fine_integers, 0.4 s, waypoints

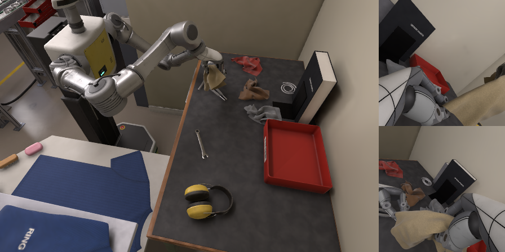R 715 -116 1223, 0 0 -100, 93 36 0, 0, tips 19 50 132, 25 61 135, 6 58 134, -11 56 130. L 726 -14 1099, -12 -98 -14, -99 12 0, 0, tips 17 -44 134, 26 -53 135, 6 -51 135, -11 -52 132. Base. Camera 789 -873 1820, -14 61 -78, 98 21 -1
71495,-11624,122251,17776,25875,-15,0,1861,4990,13211,2540,6055,13530,647,5764,13422,-1123,5603,12987,72562,-1351,109889,12162,-13734,10527,0,1745,-4414,13448,2607,-5332,13548,592,-5119,13536,-1104,-5167,13174,0,0,0

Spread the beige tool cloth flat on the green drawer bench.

71470,-11623,122220,17784,25876,6,0,1611,4089,13211,2490,6654,13480,647,6863,13522,-1123,7056,13235,72544,-1167,110325,12378,-13807,10534,22,1902,-6175,12787,2287,-4351,13174,626,-4671,13249,-1105,-5215,13176,3,-4,0
